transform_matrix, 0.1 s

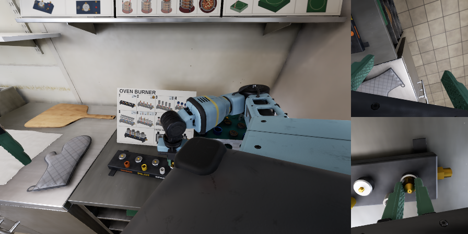R 312 -330 66, 0 1 -100, -86 -51 0, 18. L 431 31 341, 0 0 -100, 0 100 0, 110. Base. Head -55 36. Camera 119 -71 538, 46 -66 -59, -82 -57 0
right matrix: 0.509 -0.861 -0.002 0.312 -0.861 -0.509 0.006 -0.330 -0.007 -0.001 -1.000 0.066; gripper: 0.018
left matrix: -1.000 -0.001 0.002 0.431 -0.001 1.000 -0.001 0.031 -0.002 -0.001 -1.000 0.341; gripper: 0.110
base: 0.000 0.000 0.000
head: -0.960 0.629

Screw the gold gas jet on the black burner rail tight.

right matrix: 0.080 -0.997 -0.007 0.312 -0.997 -0.080 0.004 -0.331 -0.004 0.007 -1.000 0.066; gripper: 0.000
head: -0.958 0.629
